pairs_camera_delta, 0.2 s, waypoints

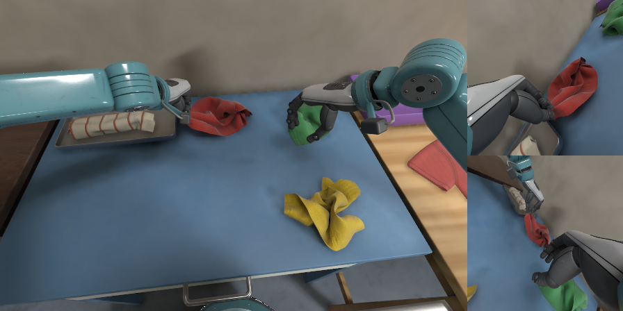R 151 -56 477, -14 59 80, -64 -66 38, 34, tips 15 23 124, 21 71 125, 4 72 125. L -129 -109 575, -1 45 89, -25 86 -44, 0, tips 14 -36 126, 21 -50 126, 4 -51 126. Base. Head -6 54. Camera 1262, 0 -58 -81

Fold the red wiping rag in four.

R: position x=+0 y=+0 z=+0 grip=-1 thumb thumb_x=+0 thumb_y=+0 thumb_z=+0 index index_x=+0 index_y=+0 index_z=+0 middle middle_x=+0 middle_y=+0 middle_z=+0 | L: position x=+3 y=-5 z=-15 rotation rx=+2.0 ry=-0.4 rz=+0.3 thumb thumb_x=+3 thumb_y=-21 thumb_z=-7 index index_x=-1 index_y=+11 index_z=-5 middle middle_x=+0 middle_y=+5 middle_z=-3 | base forward=+0 left=+0 turn_left=+0.0
